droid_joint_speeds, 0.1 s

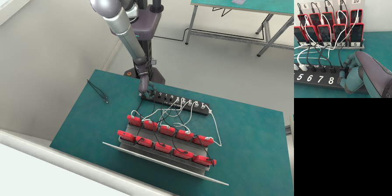R joints -16 64 16 125 3 -64 36, 435 270 37, 17 64 -75, 98 -19 6, 0, tips 19 36 106, 19 55 108, 7 45 63, -10 43 56, -22 42 51. Torso joints 743. Base. Camera 796 372 754, -42 -18 -89, -28 96 -6

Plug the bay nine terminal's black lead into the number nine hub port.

[0.13, -0.01, 0.00, 0.00, -0.28, 0.12, 0.13, 1.00, 0.000, 0.000, 0.000, 0.000, 0.000, 0.000, 0.000, 0.000, 0.000, 0.000, 0.000, 0.000, 0.000, 0.000, 0.000, 0.000, 0.000, 0.000, 0.00]
